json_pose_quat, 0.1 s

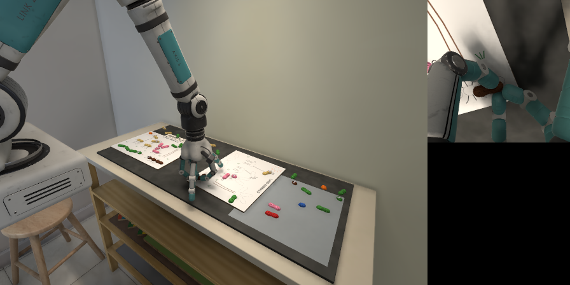R 467 -160 28, 1 -9 -100, -18 98 -9, 11, tips 0 -14 133, 104 -34 136, 7 10 132, -8 12 133, -104 -34 137. Base. Camera -5 -543 453, 74 52 -43, 58 -81 3
{"arm": {"position": [0.467, -0.160, 0.028], "rotation": [0.003, -0.089, 0.995, -0.047], "gripper": 0.011, "thumb": [0.000, -0.014, 0.133], "index": [0.104, -0.034, 0.136], "middle": [0.007, 0.010, 0.132], "ring": [-0.008, 0.012, 0.133], "little": [-0.104, -0.034, 0.137]}, "base": [0.000, 0.000, 0.000]}

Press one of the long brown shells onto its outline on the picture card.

{"arm": {"position": [0.467, -0.159, 0.027], "gripper": 0.009, "thumb": [0.000, -0.012, 0.132], "index": [0.103, -0.034, 0.136], "ring": [-0.008, 0.010, 0.131], "little": [-0.104, -0.033, 0.136]}}
